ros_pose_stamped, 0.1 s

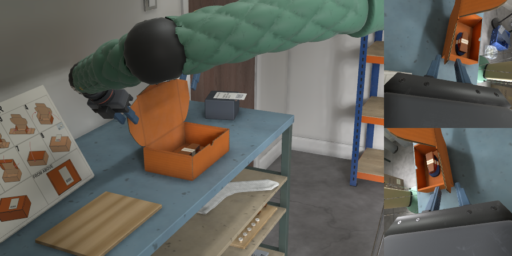R 874 59 180, -27 62 -73, 96 23 -15, 35. L 789 401 180, 5 -67 -74, -96 -24 15, 35. Base. Camera -385 1430 724, 63 -69 -35, -75 -67 -2
right_pose: {position: {x: 0.8745, y: 0.0593, z: 0.1802}, orientation: {x: -0.596, y: -0.716, z: -0.167, w: 0.324}}
right_gripper: {position: 0.0352}
left_pose: {position: {x: 0.7893, y: 0.4014, z: 0.1796}, orientation: {x: 0.749, y: -0.554, z: 0.239, w: 0.274}}
left_gripper: {position: 0.0345}
base: {forward: 0.0000, left: 0.0000, turn_left: 0.000}

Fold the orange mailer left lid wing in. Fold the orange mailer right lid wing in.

right_pose: {position: {x: 0.8646, y: 0.0844, z: 0.1505}, orientation: {x: -0.594, y: -0.717, z: -0.171, w: 0.321}}
right_gripper: {position: 0.0002}
left_pose: {position: {x: 0.7922, y: 0.3765, z: 0.1508}, orientation: {x: 0.748, y: -0.555, z: 0.242, w: 0.270}}
left_gripper: {position: 0.0000}
